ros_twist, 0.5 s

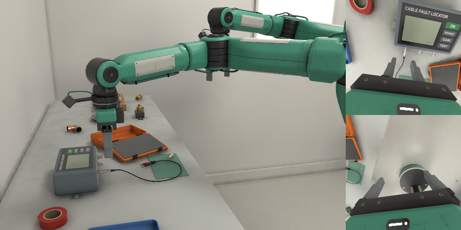R 571 102 236, 0 0 -100, 0 -100 0, 110. L 572 632 104, 0 0 -100, 80 -60 0, 40. Camera -86 1134 441, 62 -73 -28, -76 -65 0

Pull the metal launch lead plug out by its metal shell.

right_twist: {linear: {x: 0.000, y: 0.000, z: 0.000}, angular: {x: 0.00, y: 0.00, z: 0.00}}
right_gripper: {position: 0.110}
left_twist: {linear: {x: 0.006, y: 0.000, z: -0.036}, angular: {x: 0.01, y: -0.01, z: 0.02}}
left_gripper: {position: 0.032}
